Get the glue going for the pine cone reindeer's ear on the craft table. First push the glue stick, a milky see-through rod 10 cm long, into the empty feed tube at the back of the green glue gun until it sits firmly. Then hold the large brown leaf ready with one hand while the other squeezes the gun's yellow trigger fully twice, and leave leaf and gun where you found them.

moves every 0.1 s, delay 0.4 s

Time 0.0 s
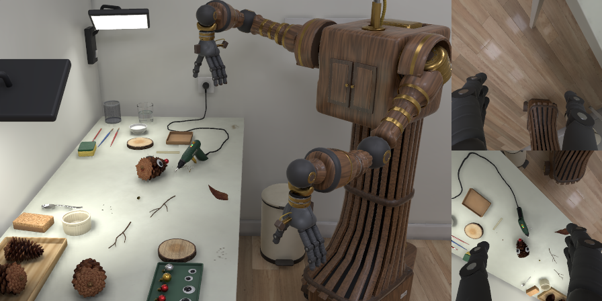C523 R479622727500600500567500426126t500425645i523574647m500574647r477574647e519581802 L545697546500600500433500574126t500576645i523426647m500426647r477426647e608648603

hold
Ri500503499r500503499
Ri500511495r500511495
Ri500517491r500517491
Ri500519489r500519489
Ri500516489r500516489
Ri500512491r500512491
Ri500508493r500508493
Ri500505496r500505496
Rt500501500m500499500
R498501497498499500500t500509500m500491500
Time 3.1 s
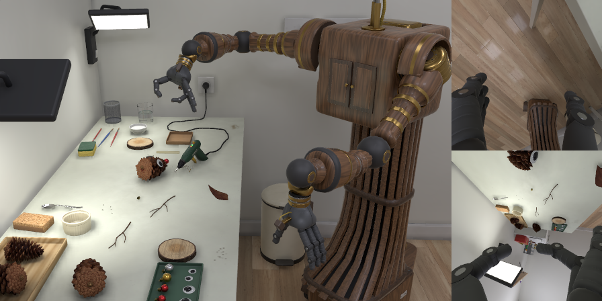C523 R442633690462560429592533479035t500469630i523603629m500521630r477603629e516602800 L545696546500600500433500574126t500576645i523426647m500426647r477426647e608648603

Rt500500499i500500501m500499500r500500501
Rt500503499i500498502m500496499r500498502
R500500500t500501501i500502498m500503502r500502498
R500501499498499500500m500503501
R499503498496499501500
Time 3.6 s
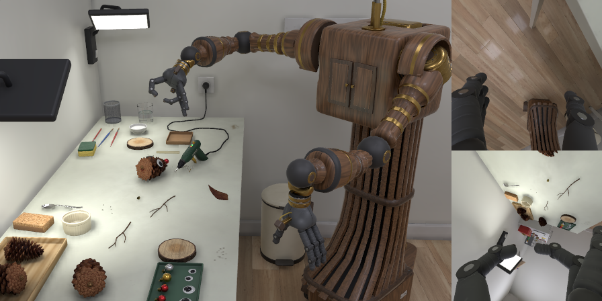C523 R437633689456550426587545479025t500476629i523603629m500519630r477603629e516603800 L545697546500600500433500574126t500576645i523426647m500426647r477426647e608648603

R498505497495500503500
R498508496493500504500
R497510497491501505500
R495511500489502506500
R493511504488504507500
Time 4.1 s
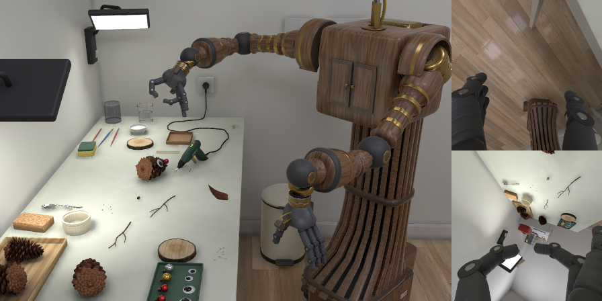C523 R437633689457549424587545479023t500478629i523602630m500519630r477602630e517604800 L545697546500600500433500574126t500576645i523426647m500426647r477426647e608648603

R492512508489506507500
R492514512490507508500
R492514516491508508500
R492514519492510507500
R493513521493510507500
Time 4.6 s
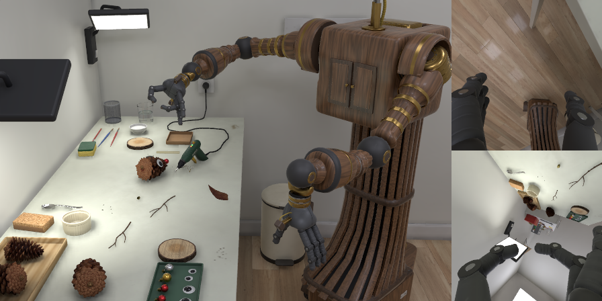C523 R435638688450529419581549468023t500478629i523602629m500520631r477602629e519609801 L545697546500600500433500574126t500576645i523426647m500426647r477426647e608648603

R494512522495510506500
R495510518497508505500
R496507513498506503500 L500500500
R498504508499504502500
hold
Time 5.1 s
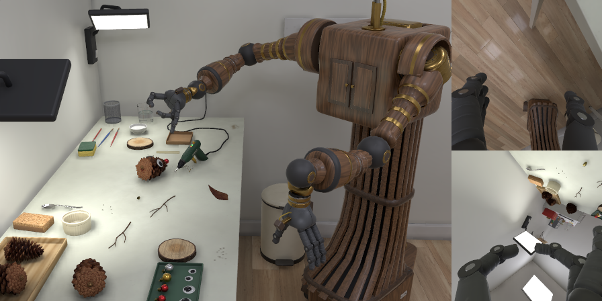C523 R430645696436510424569552449023t500478629i523602629m500520631r477602629e523617803 L545697546500600500433500574126t500576645i523426647m500426647r477426647e608648603

R501500501
hold
hold
hold
hold
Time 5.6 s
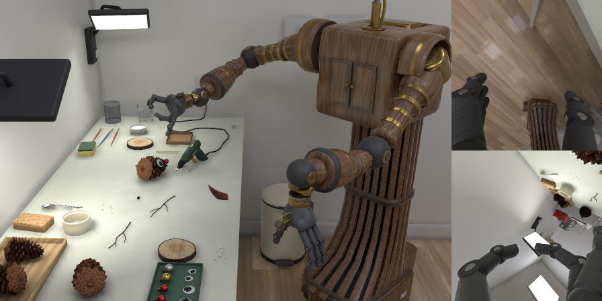C523 R428649704427502432558554439023t500478629i523602629m500520631r477602629e525620804 L545697546500600500433500574126t500576645i523426647m500426647r477426647e608648603

hold
R501498501
hold
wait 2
R500500500
R498499502499501500500
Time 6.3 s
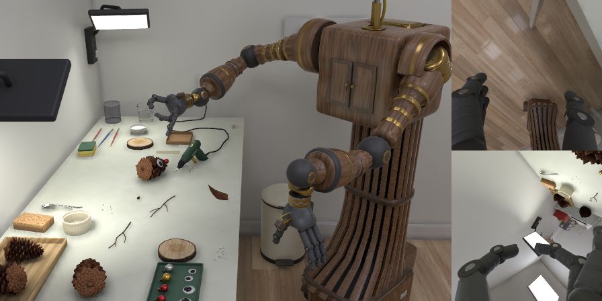C523 R428649704427502432558554439023t500478629i523602629m500520631r477602629e524618804 L545697546500600500433500574126t500576645i523426647m500426647r477426647e608648603

R494497506497503499500
R488494512494508498500
R479490521491513497500
R472491532490518494500
R469495541489523492500
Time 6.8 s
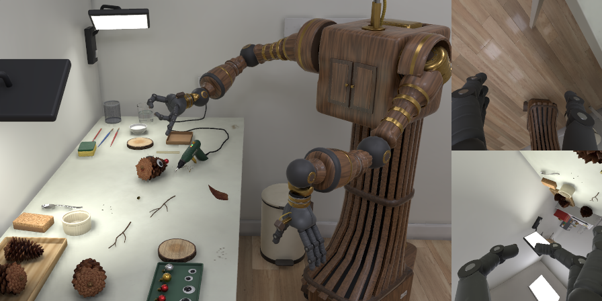C523 R428648704427502432558554439023t500478629i523602629m500520631r477602629e524618804 L545697546500600500433500574126t500576645i523426647m500426647r477426647e608648603

R470502547489526489500
R473511551491528486500
R480520552493528482500
R489529550494526479500
R498534545495524476500
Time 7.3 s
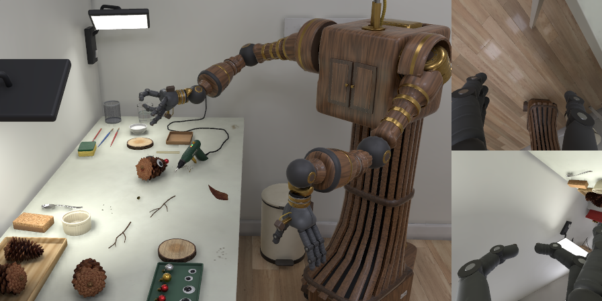C523 R414645721409501459539535415023t500478629i523602629m500520631r477602629e524617803 L545697546500600500433500574126t500576645i523426647m500426647r477426647e608648603

R507538538496521474500
R516540529496517471500
R524540521496514470500
R530538513495510469500
R536535504494507468500
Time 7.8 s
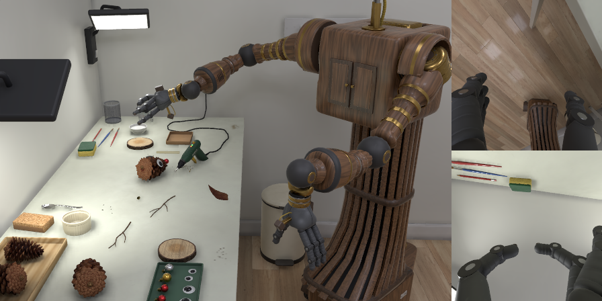C523 R406658746405530500506517402023t500478629i523602629m500520631r477602629e522617802 L545697546500600500433500574126t500576645i523426647m500426647r477426647e608648603

R540530497493504468500
R544525490491501468500
R542520486490498471500
R534520486491497476500
R524521489493498483500
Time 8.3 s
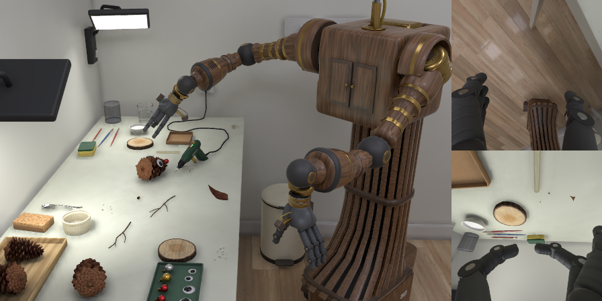C523 R423682756441580514491511401023t500478629i523602629m500520631r477602629e521616801 L545697546500600500433500574126t500576645i523426647m500426647r477426647e608648603

R512519493496499492500
R503514498
R500506499
R500501500500500500500
hold
